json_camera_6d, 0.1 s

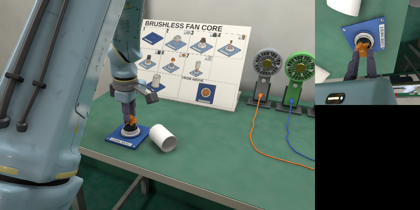R -84 31 704, 0 88 47, -45 42 -79, 19. Camera 421, 0 -89 -46
{"arm": {"position": [-0.084, 0.031, 0.704], "rotation": [0.894, 0.211, -0.395, -0.447, 0.415, -0.792], "gripper": 0.019}}

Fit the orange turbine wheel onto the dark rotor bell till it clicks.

{"arm": {"position": [-0.085, 0.041, 0.708], "rotation": [0.895, 0.213, -0.393, -0.447, 0.407, -0.797], "gripper": 0.000}}
